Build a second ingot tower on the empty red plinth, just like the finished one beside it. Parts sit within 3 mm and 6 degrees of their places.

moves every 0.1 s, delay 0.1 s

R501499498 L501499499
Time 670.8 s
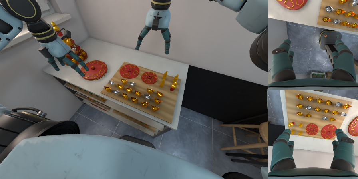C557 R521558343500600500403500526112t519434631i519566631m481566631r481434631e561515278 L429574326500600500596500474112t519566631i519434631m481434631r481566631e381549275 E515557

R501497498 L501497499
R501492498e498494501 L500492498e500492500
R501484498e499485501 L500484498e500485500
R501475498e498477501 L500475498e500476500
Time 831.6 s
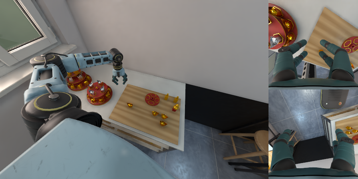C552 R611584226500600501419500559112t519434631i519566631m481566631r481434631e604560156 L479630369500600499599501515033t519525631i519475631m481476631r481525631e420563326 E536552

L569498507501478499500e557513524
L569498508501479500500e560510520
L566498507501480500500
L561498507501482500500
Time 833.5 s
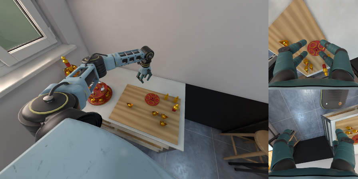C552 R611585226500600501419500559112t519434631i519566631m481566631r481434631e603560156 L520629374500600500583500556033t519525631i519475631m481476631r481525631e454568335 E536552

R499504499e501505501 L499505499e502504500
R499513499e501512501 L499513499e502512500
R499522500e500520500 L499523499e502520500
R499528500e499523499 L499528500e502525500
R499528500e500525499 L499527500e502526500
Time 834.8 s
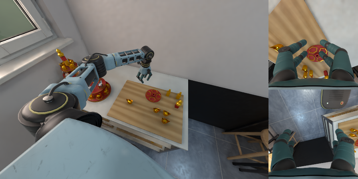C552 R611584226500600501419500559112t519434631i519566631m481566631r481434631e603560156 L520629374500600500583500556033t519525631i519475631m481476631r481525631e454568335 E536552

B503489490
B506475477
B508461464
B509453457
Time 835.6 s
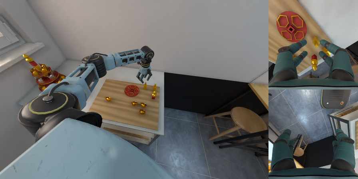C552 R610585226499600501419499559112t519434631i519566631m481566631r481434631e600560158 L519629375499600500583500556033t519525631i519475631m481476631r481525631e448568336 E536552

hold
hold
hold
hold
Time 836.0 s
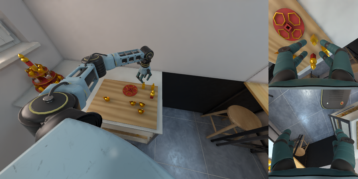C553 R611584226500600500419500559112t519434631i519566631m481566631r481434631e605560155 L520629374501600500583499556033t519525631i519475631m481475631r481525631e454568335 E536552

hold
hold
hold
L498501500
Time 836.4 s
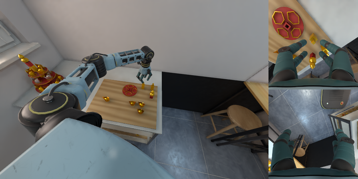C552 R611585226500600501419499559112t519434631i519566631m481566631r481434631e603560156 L519629374500600500583500556033t519525631i519475631m481475631r481525631e453568335 E536552

L500505500
L501510499
L501511499
L500509499
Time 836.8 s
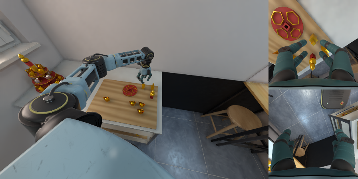C552 R611585226500600501419500559112t519434631i519566631m481566631r481434631e603560156 L520631374500600500583500556033t519525631i519475631m481475631r481525631e454569335 E536552

L499505499
hold
hold
hold
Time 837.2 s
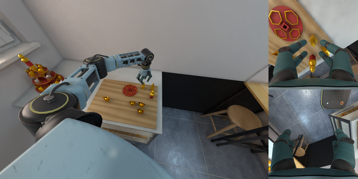C552 R611585226500600501419500559112t519434631i519566631m481566631r481434631e603560156 L520633374500600500583500556033t519525631i519475631m481475631r481525631e454570335 E536552

L499512500t500495500i500505500m500504500r500495500
L498524500
L498532500t500495500m500504500
L498532501t500495500i500504500m500504500r500495500
L498527500t500495500i500504500m500504500r500495500
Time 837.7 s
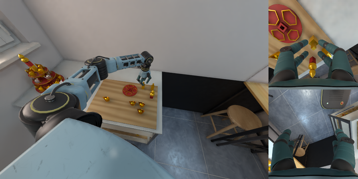C552 R611585226500600501419500559112t519434631i519566631m481566631r481434631e603560156 L520639374500600500583500556024t519520631i519480631m481479631r481521631e455572334 E536552

L499520500i500504500m500504500
L499513499t500498499i500504499m500504499r500496499
Lt500495498i500508497m500508497r500492497
L499503500t500499500i500501500m500501500r500498500
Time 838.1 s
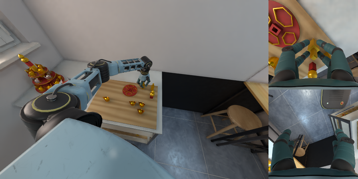C552 R611585226500600501419500559112t519434631i519566631m481566631r481434631e603560156 L520647375500600500583500556015t519515631i519484631m481483631r481516631e457575333 E536552

Lt500497500i500504499m500504499r500495499
Lt500503502i500497502m500498502r500504502
Lt500502501
Lr500504501
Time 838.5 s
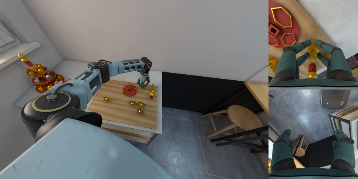C552 R611585226500600501419500559112t519434631i519566631m481566631r481434631e603560156 L520647375500600500583500556009t519513630i519487630m481487630r481512630e457575333 E536552

Lt500501500
L499499499t500495500i500505500m500505500r500495500
Lr500495500
Lt500495500i500505500m500505500r500495500
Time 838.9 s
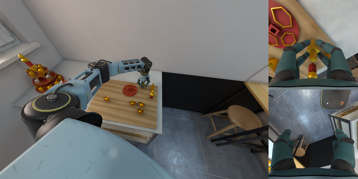C552 R611585226500600501419500559112t519434631i519566631m481566631r481434631e603560156 L520647375500600500583500556009t519513631i519487631m481487631r481513631e457575333 E536552

Lt500495500i500505500m500505500r500495500
Lt500495500i500505500m500505500r500495500
Lt500495500i500505500m500505500r500495500
Lt500498499i500503499m500503499r500497499
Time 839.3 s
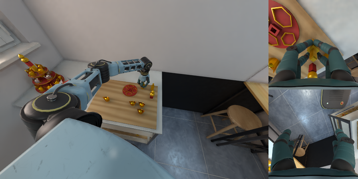C552 R611585226500600501419500559112t519434631i519566631m481566631r481434631e603560156 L520647375500600500583500556000t519507632i519492632m481492632r481509632e457575333 E536552

Lt500498498i500504497m500505497r500496497
L499495499
L498487499i500504498m500504498r500496498
L491478498i500503499
L478473497
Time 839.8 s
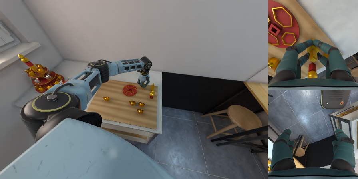C552 R611585226500600501419500559112t519434631i519566631m481566631r481434631e603560156 L519645375500600500583500556000t519507631i519492631m481493631r481508631e455574333 E536552

L461472496
L446473495
L436476495
L431479494
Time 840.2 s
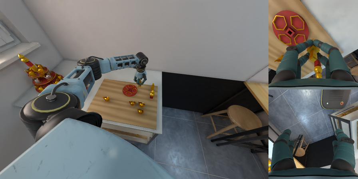C552 R611585226500600501419499559112t519434631i519566631m481566631r481434631e603560156 L510637374501600501583499556000t519507631i519492631m481492631r481508631e445571334 E536552

L429482494
L429483493
L429483493
L429483493
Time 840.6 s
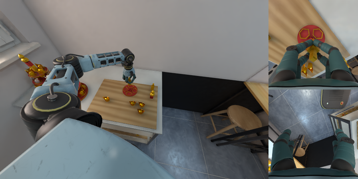C552 R611585226500600501419500559112t519434631i519566631m481566631r481434631e604560156 L488631372501600501583499556000t519507631i519492631m481492631r481508631e425565329 E536552

L429482493
L428483493
L428482493
L428483493
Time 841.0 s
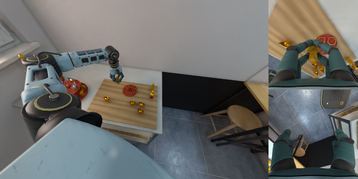C552 R611585226500600501419500559112t519434631i519566631m481566631r481434631e604560156 L466626370501600501583499556000t519507631i519492631m481492631r481508631e409557319 E536552

L429483493499500501500
L430482493
L430482493
L430482493e482483467
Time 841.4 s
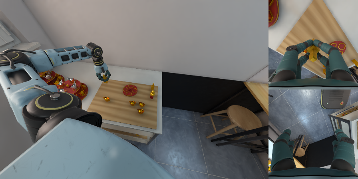C552 R611585226500600501419500559112t519434631i519566631m481566631r481434631e604560156 L443620368501600500583499556000t519507631i519492631m481492631r481508631e399549307 E536552

L430483493e485487469
L430482493
L430482493
L430482493
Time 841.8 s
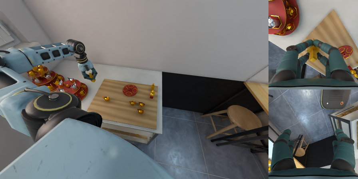C552 R611585226500600501419500559112t519434631i519566631m481566631r481434631e604560156 L420615367501600500583500556000t519507631i519492631m481492631r481508631e393543297 E536552

L430483493
L430485493
L429491493
L430499493e498503495
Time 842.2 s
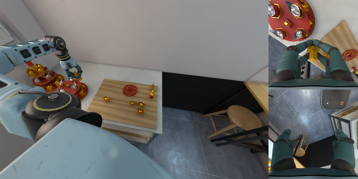C552 R611584226500600501419500559112t519434631i519566631m481566631r481434631e604560156 L398609365501600500583499556000t519507631i519492631m481492631r481508631e391540290 E536552

L437509493e499506501
L447518494e500509505
L462524495e501508506
L478525497e501508507
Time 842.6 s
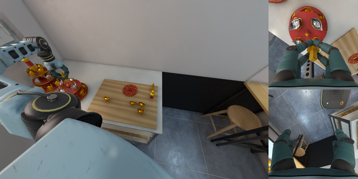C552 R611584226500600501419500559112t519434631i519566631m481566631r481434631e604560156 L377611363501600500583499556000t519507631i519492631m481492631r481508631e391542290 E536552

L490522499
L497515499
L500509499
hold
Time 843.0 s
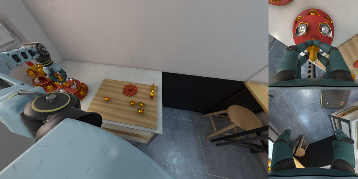C552 R611584226500600501419500559112t519434631i519566631m481566631r481434631e604560156 L371618362501600500583500556000t519507631i519492631m481492631r481508631e391544291 E536552

hold
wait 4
L501499499
hold
hold
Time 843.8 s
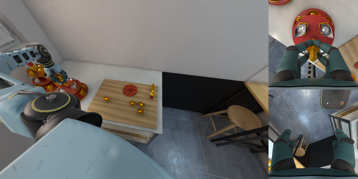C552 R611584226500600501419500559112t519434631i519566631m481566631r481434631e604560156 L371619362500600500583500556000t519507631i519492631m481492631r481508631e391544292 E536552

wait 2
L500501499
L500504499
L500506499
L500506499
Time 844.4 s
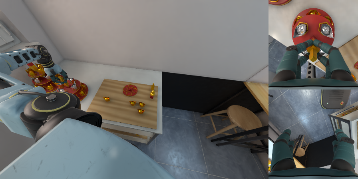C552 R611584226500600501419500559112t519434631i519566631m481566631r481434631e604560156 L371620362500600500583500556000t519507631i519492631m481492631r481508631e391544292 E536552

L500506499
L500506499
L500506499
L500506499
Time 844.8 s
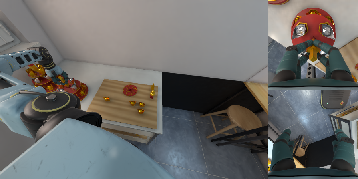C552 R611584226500600501419500559112t519434631i519566631m481566631r481434631e604560156 L371622362500600500583500556000t519507631i519492631m481492631r481508631e392545292 E536552

L500506499
L500506499
hold
hold
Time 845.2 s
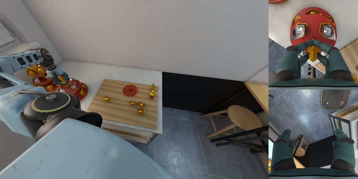C552 R611584226500600501419500559112t519434631i519566631m481566631r481434631e604560156 L371625362500600500583500556000t519507631i519492631m481492631r481508631e392545293 E536552

hold
Lt500499500m500503499r500497499
Li500501500m500501500r500499500
Lt500501500i500499500m500499500r500501500
Lt500503500i500497500m500497500r500503500
Lt500505500i500495500m500495500r500505500
Lt500518500i500482500m500482500r500518500
